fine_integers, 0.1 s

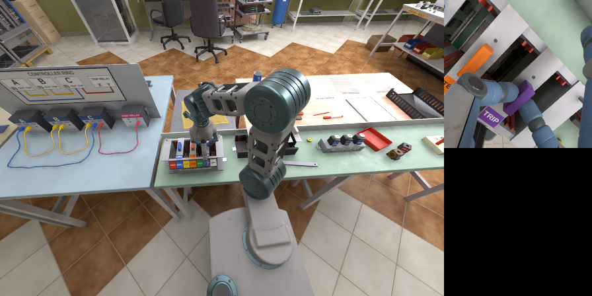R 471 186 153, 10 -1 -99, -4 -100 1, 7, tips 0 -12 155, 98 0 156, 0 14 155, -98 0 155. Base. Camera 12 155 738, 59 -6 -81, -10 -99 0
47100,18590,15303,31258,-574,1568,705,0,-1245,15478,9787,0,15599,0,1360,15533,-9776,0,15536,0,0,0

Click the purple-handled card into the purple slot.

47190,18489,16291,31236,-569,1522,1048,0,-1370,15466,9753,0,15615,0,1588,15511,-9743,0,15551,0,0,1
